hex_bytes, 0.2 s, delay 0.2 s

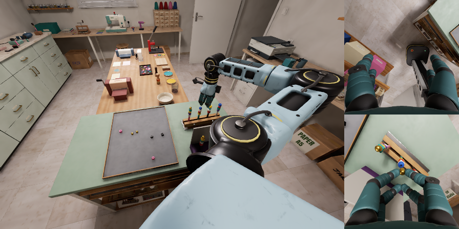R 182 440 509, 2 100 -1, 58 0 81, 7, tips 19 -10 131, 19 13 132, -19 5 130, -19 -7 130. L -471 260 -135, 0 100 0, 58 0 81, 112, tips 19 66 131, 19 -66 131, -19 -66 131, -19 66 131. Base. Head -54 46. Camera 619, 0 72 70, 100 0 0

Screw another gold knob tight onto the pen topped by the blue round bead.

7FC7FB808800800800FFF800800800800800800800800800800800800800800800800800800000800800800800800800800800800800800800800800800800800
